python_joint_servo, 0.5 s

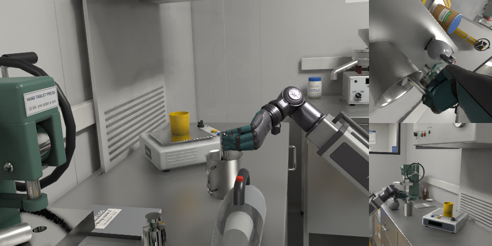R joints 60 130 32 55 -85 -145, 455 -364 1016, 81 -56 -18, 46 80 -39, 11, tips 19 34 122, 21 61 122, 4 59 122, -12 57 118, -28 58 107. Torso joints 277. Camera 1062 494 1315, -48 -85 -22, -86 50 -6
arm.servo_j([1.042, 2.273, 0.032, 0.964, -1.478, -2.535])
arm.gripper.move(0.011)
arm.move_thumb(0.019, 0.034, 0.122)
arm.move_index(0.021, 0.061, 0.122)
arm.move_middle(0.004, 0.059, 0.122)
arm.move_ring(-0.012, 0.057, 0.118)
arm.move_little(-0.028, 0.058, 0.107)
torso.move(0.277)

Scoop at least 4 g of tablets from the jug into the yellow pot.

arm.servo_j([1.042, 2.273, 0.032, 0.966, -1.477, -2.535])
arm.gripper.move(0.000)
arm.move_thumb(0.017, 0.054, 0.113)
arm.move_index(0.020, 0.049, 0.119)
arm.move_middle(0.004, 0.052, 0.119)
arm.move_ring(-0.013, 0.057, 0.118)
